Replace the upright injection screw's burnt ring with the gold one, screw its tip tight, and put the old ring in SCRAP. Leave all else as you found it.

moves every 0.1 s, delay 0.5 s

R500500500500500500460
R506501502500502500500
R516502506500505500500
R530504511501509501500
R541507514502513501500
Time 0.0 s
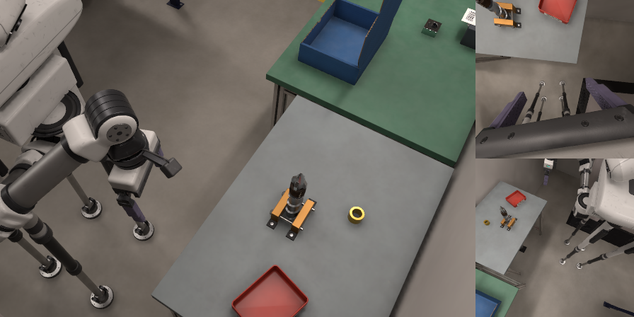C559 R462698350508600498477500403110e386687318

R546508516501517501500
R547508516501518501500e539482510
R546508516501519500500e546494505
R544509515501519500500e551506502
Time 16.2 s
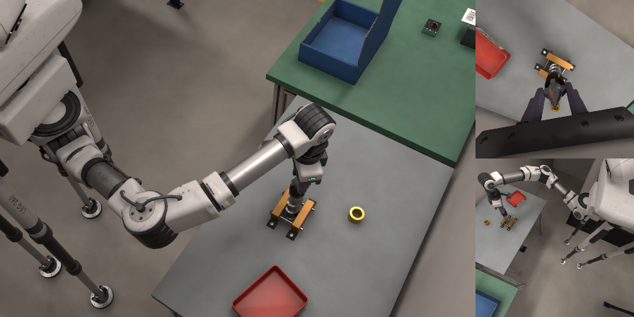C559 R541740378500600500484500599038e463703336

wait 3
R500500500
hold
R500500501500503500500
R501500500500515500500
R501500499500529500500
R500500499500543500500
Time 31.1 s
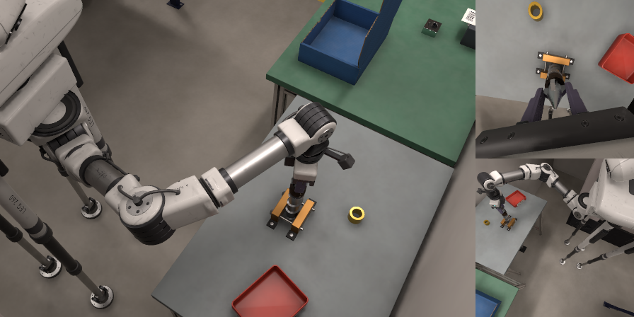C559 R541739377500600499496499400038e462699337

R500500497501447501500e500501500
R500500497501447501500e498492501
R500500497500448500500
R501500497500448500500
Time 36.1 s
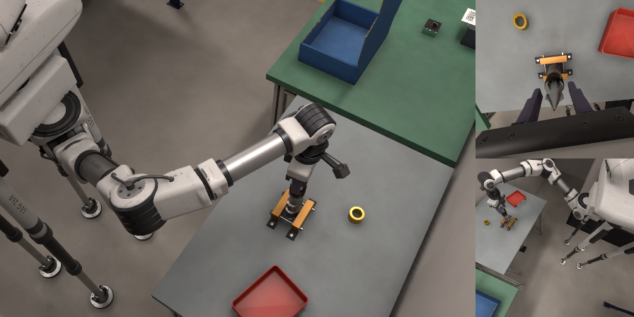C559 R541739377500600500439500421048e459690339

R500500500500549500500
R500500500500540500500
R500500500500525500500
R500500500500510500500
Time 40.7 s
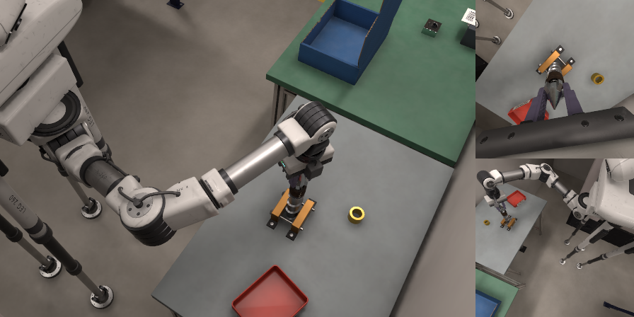C559 R541737377500600500590500543030e462699337

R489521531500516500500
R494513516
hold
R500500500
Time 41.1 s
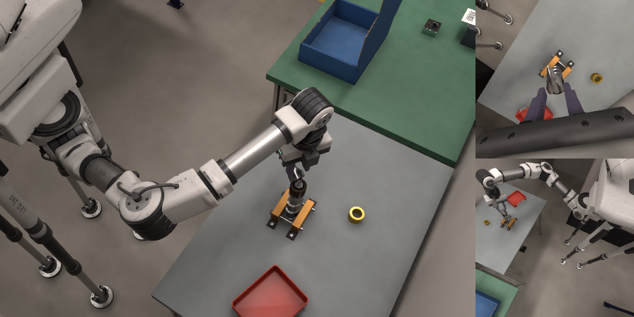C559 R538733384500600500594500534028e463697338

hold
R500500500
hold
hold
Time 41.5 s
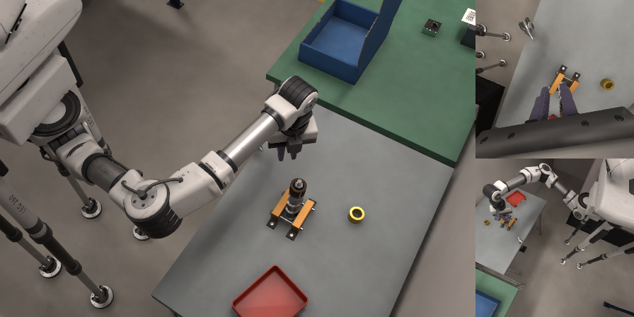C559 R534741396500600500599500515012e464698339

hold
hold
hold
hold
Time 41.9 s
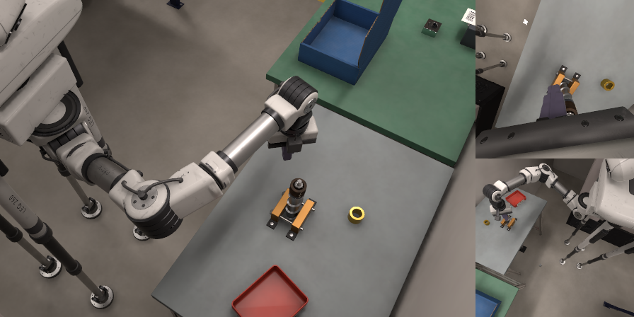C559 R534741396500600500599500515000e464698339

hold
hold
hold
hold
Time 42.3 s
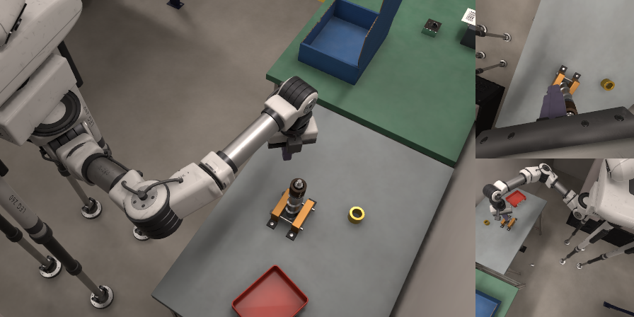C559 R534741396500600500599500515000e464698339

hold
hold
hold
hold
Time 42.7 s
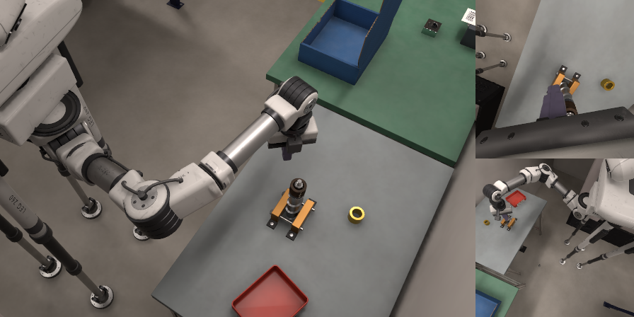C559 R534741396500600500599500515000e464698339

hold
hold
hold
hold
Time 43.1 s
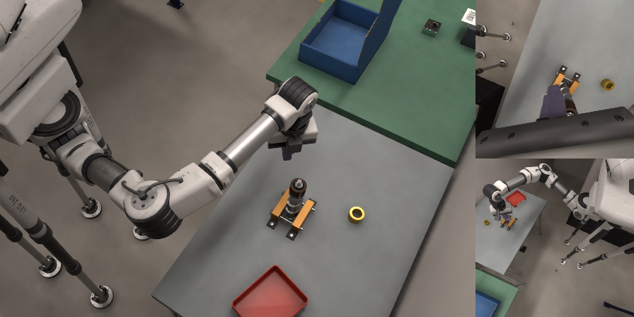C559 R534741396500600500599500515000e464698339

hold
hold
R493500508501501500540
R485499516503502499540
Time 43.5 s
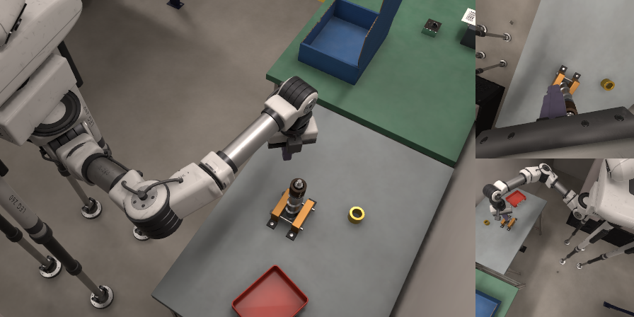C559 R534741396500600500599500515000e464698339

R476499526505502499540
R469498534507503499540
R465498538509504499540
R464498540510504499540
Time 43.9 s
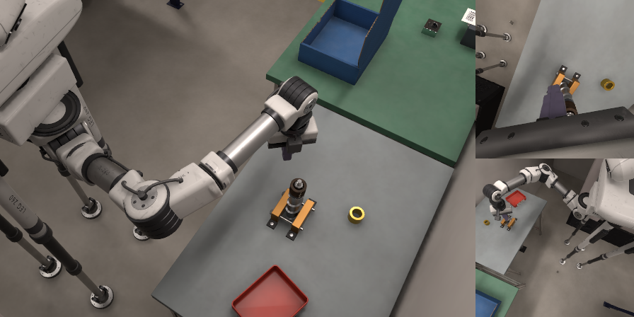C559 R534741396500600500599500515000e464698339

R463498540510504499540
R463498540511504500500
R464498540511504500500
R466498538510504500500
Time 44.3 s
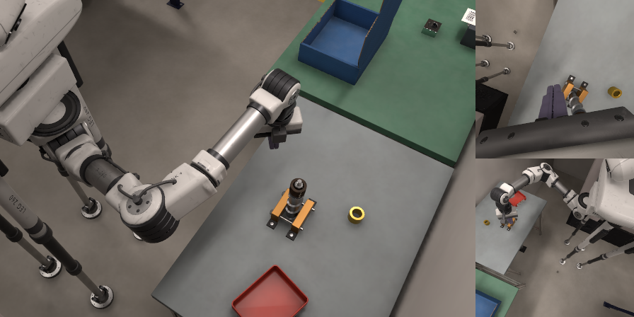C559 R523740408502600509599497511015e461698336

R470498534508503500500
R475498528506502500500
R481499521504501500500
R487499514503501500500
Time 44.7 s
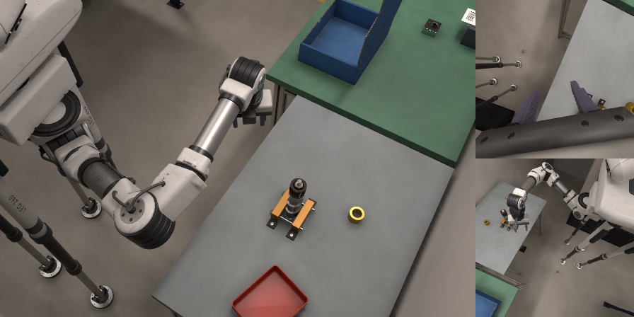C559 R507739425504597523600495504062e460700334

R494499507
R498500502
hold
R500500500
